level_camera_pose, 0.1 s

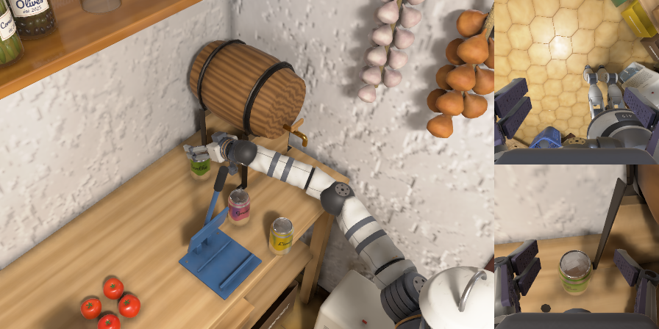R -119 974 1027, -58 48 66, 75 0 66, 100. L 115 848 35, 0 100 0, -8 0 100, 120. Camera 1137, 1 72 69, 100 -2 0
R470744507442548566575500566100 L529712259500600500492500600120

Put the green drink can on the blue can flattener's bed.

R470744507442547566575500566100
